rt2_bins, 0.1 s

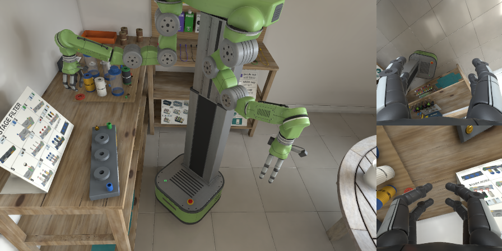R 453 -504 204, 8 0 -100, 86 50 7, 25, tips 18 -20 146, 18 20 147, -18 20 147, -18 -20 147. L 179 510 207, 0 0 -100, 98 20 0, 126, tips 18 74 147, 18 -74 147, -18 -74 147, -18 74 147. Base. Camera 897 610 965, -58 -44 -68, -66 75 8

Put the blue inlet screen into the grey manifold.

0 114 116 124 136 131 124 205 128 128 128 128 128 128 128 128 128 128 128 128 128 128 128 128 128 128 0 128 128 128 128 128 128 128 128 128 128 128 128 128 128 128
